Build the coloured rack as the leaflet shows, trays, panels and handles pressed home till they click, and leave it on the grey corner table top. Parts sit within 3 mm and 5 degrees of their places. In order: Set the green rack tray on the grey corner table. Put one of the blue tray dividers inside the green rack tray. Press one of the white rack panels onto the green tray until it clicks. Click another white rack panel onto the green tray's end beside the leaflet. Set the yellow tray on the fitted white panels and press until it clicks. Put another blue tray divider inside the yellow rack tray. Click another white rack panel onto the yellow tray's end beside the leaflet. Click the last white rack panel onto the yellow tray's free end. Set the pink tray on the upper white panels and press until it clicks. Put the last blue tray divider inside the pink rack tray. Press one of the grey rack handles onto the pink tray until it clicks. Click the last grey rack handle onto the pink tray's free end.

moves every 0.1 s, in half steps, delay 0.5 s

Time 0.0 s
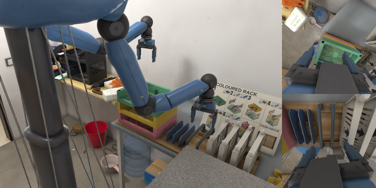C527 R576662495500600500588500452094e501621471 L506613602500600500588500452094e444580559

hold
L491500516503500499500
L481502544506498497500
L467502571509498496500
L454504589512498495500
L445506598514498494500
L439506597515496492500
L434504589516496491500
L428504584518496492500
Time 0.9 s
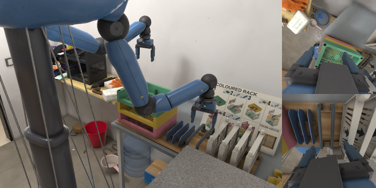C527 R576663495500600500588500452094e501621471 L502614610502600504588500453094e441580562

L420504577518496492500
L415504570518496492500
L408506562520496493500
L403506550520496493500
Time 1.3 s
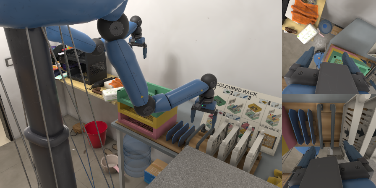C527 R576663495500600500588500452094e501621471 L489615631507599515589500455094e432584569

L398504538518496492500
L394504527518496492500
L392504515518496492500
L392504503517496493500
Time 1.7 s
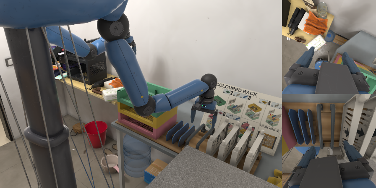C527 R576663495500600500588500452094e501621471 L471616647513595529591501458094e420593571

L393504492517496493500
L395504484517496493500
L396504478514496494500
L397504472514496494500
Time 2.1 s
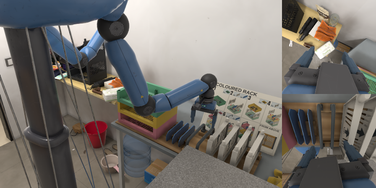C527 R576662495500600500588500452094e501621471 L447617654518589543592500461094e405604566

L410502472512498495500
L431502476509498496500
L458500484
L485500494
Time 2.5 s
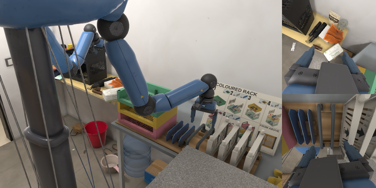C527 R576662495500600500588500452094e501621471 L424618650521582554593500463094e391615556

hold
hold
L500500500
R498494499 L498494499
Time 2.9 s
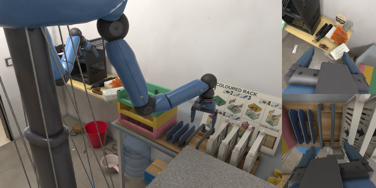C527 R575662495500600500588500452094e501621471 L408618645523577560593500465094e384620546

R498482499e500484500 L498484499e499486497
R500474500e500474500 L500476500e500474496
R500480500e500476500 L500480500e500478496
hold
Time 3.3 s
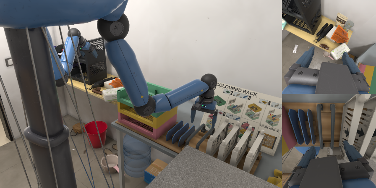C527 R576663495500600500588500452094e501621471 L408618645523577560594500465094e384620546

R500498500 L500498500
hold
hold
hold
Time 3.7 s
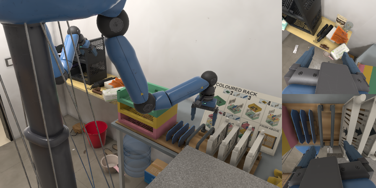C527 R576658495500600500588500452094e501617471 L408614645523577560594500465094e384616546

R480490516506502497460
R460480537514502491460
R439472554519502490460
R429466564522504489500
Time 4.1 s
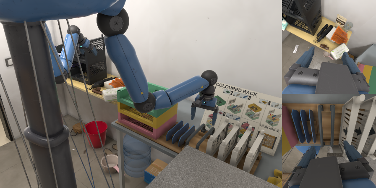C527 R576658495500600500588500452094e501617471 L408614645523577560594500465094e384616546

R425466568520504488500
R423468567517504489468
R423470567515504492500
R423472567512504495500
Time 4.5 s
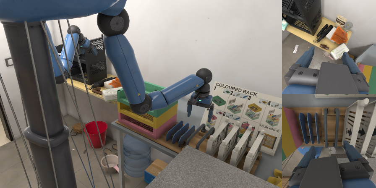C527 R568654502505599509587500451093e493619470 L408614645523577560594500465094e384616546

R423474567509504496500
R420478568506504497500
R418480567505504498500
R418482567505504498500
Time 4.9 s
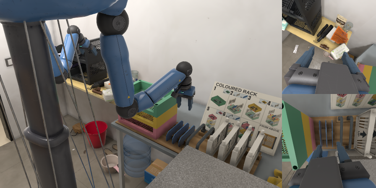C527 R551647517514597521585499448046e480622466 L408614645523577560594500465094e384616546

R418486567505504498500
R420488568503504499500
R420492568503504499500
R418496567503504499500
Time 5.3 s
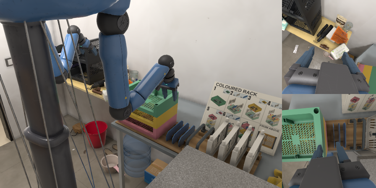C527 R533642532518595526584499445046e475622464 L408614645523577560594500465094e384616546

R417500569502504501500
R418502567498504504500
R417506566494504506500
R415510565491504509500
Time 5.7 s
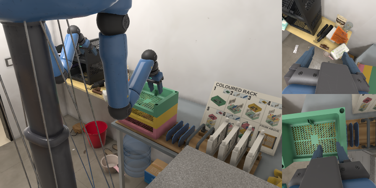C527 R515639547521594527582499442046e475622466 L408614645523577560594500465094e384616546

R416514564487504511500
R420518559487504511500
R433516548488502509500
R452510535491502509500
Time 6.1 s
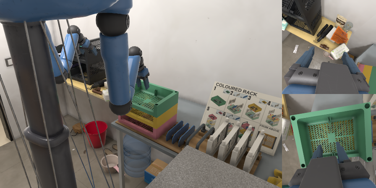C527 R497640562520595525580500439046e475621477 L408614645523577560594500465094e384616546

R474506518
hold
hold
hold
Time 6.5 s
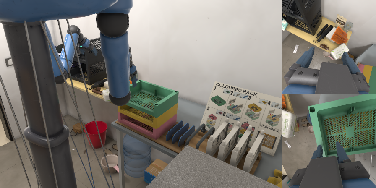C527 R480643575514598515578499437046e472617492 L408614646523577560594500465094e384616546

hold
hold
R508512511499500502500
R517528523
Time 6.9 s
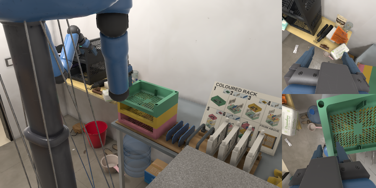C527 R476644577512598513577499436046e472616495 L408614645523577560594500465094e384616546

R523544528
R523554528
R515550519
R507538508
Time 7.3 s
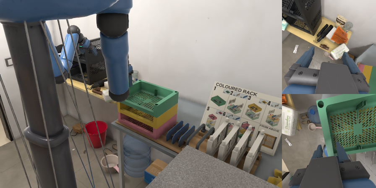C527 R477645578511598513577500437046e472616495 L408614645523577560594500465094e384616546

R502524501
R501512498
hold
hold
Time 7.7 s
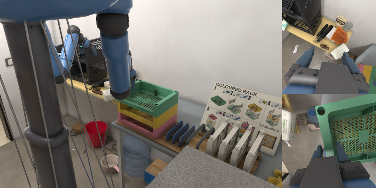C527 R481656584511599513577500437046e473615498 L408614645523577560594500465094e384616546

R500500500500500500460
R500500500500500500460
R498498499500500500460
R498498499
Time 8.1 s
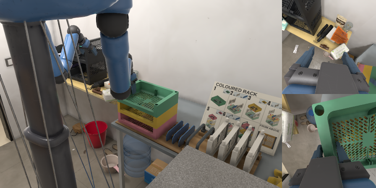C527 R482660584511599513577500437046e474615497 L408614645523577560594500465094e384616546

hold
R500500500500500500466
hold
hold
hold
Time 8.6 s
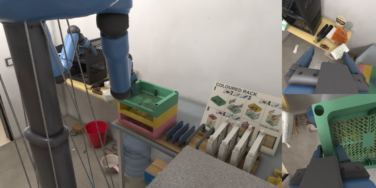C527 R482660584511599513577500437041e473615497 L408614645523577560594500465094e384616546

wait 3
R504476500
R512452504
R535446512500502500500
R558452520
R580466525498504499500
